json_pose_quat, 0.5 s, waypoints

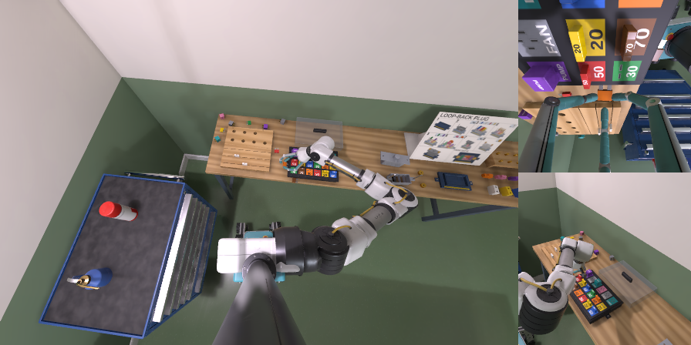R 495 -157 50, 7 56 -83, -80 53 29, 28, tips 0 -22 199, 19 12 200, -15 8 198. Base. Camera 35 -11 1093, 36 0 -93, -1 -100 -1
{"arm": {"position": [0.495, -0.157, 0.050], "rotation": [0.162, -0.418, 0.859, 0.246], "gripper": 0.028, "thumb": [0.000, -0.022, 0.199], "index": [0.019, 0.012, 0.200], "middle": [-0.015, 0.008, 0.198]}, "base": [0.000, 0.000, 0.000]}

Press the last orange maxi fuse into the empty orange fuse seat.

{"arm": {"position": [0.490, -0.185, 0.062], "rotation": [0.070, -0.436, 0.890, 0.112], "gripper": 0.013, "thumb": [0.000, -0.018, 0.198], "index": [0.015, 0.006, 0.198]}}
